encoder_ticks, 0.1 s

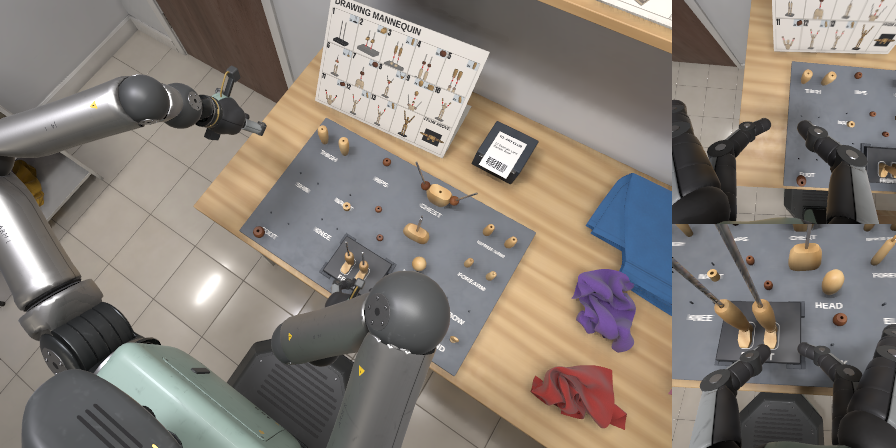R joints 121 -7 -128 140 -70 -37 -40, 433 -52 86, 66 6 -75, 9 -100 0, 31, tips 0 -25 145, 23 103 129, 0 24 146, -23 103 129. L joints 139 59 -125 112 -68 1 -130, 594 343 263, 50 0 -86, -1 -100 0, 30, tips 0 25 145, 23 -102 129, 0 -23 147, -23 -103 129. Torso joints 651. Base. Camera 304 -163 1049, 22 25 -94, 55 -83 -9
3427,1971,589,3643,1251,1622,1591,31,0,-25,145,23,103,129,0,24,146,-23,103,129,3625,2718,621,3326,1269,2064,574,30,0,25,145,23,-102,129,0,-23,147,-23,-103,129,651,0,0,2048

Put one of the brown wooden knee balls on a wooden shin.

3410,2167,538,3643,1408,1569,1248,34,0,-27,145,23,103,129,0,25,146,-23,102,129,3625,2719,621,3328,1269,2063,574,30,0,25,145,23,-103,130,0,-23,147,-23,-102,130,652,0,0,2048
